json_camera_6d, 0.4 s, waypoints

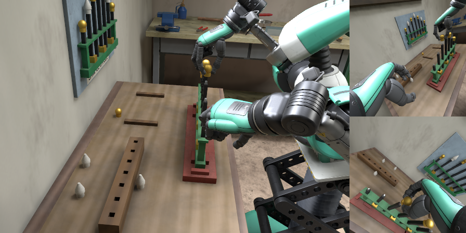R 98 -140 915, -5 88 48, -100 -4 -4, 14, tips 15 31 124, 24 59 125, 6 61 125, -10 43 56, -22 42 51. L 105 40 637, -4 59 81, 79 51 -33, 42, tips 15 -18 125, 24 -76 126, 6 -75 125, -10 -40 66, -21 -39 60. Base. Camera 615, 5 -88 -48
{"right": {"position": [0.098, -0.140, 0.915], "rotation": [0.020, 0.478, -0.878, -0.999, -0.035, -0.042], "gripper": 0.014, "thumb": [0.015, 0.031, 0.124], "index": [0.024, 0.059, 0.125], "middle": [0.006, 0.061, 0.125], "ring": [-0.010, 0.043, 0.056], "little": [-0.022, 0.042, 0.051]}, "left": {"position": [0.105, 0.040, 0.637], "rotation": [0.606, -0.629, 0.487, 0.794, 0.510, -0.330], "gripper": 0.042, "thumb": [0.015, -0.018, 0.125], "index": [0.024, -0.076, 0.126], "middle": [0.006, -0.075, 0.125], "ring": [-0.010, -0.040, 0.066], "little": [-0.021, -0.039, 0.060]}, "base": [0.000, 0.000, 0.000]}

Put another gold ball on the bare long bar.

{"right": {"position": [0.098, -0.132, 0.919], "rotation": [0.020, 0.476, -0.879, -0.999, -0.032, -0.040], "gripper": 0.000, "thumb": [0.016, 0.043, 0.121], "index": [0.023, 0.052, 0.124], "middle": [0.006, 0.055, 0.122], "ring": [-0.010, 0.043, 0.056], "little": [-0.022, 0.042, 0.051]}, "left": {"position": [0.105, 0.040, 0.637], "rotation": [0.606, -0.629, 0.487, 0.795, 0.510, -0.330], "gripper": 0.043, "thumb": [0.015, -0.018, 0.125], "index": [0.024, -0.076, 0.126], "middle": [0.006, -0.075, 0.125], "ring": [-0.010, -0.040, 0.066], "little": [-0.021, -0.039, 0.060]}, "base": [0.000, 0.000, 0.000]}
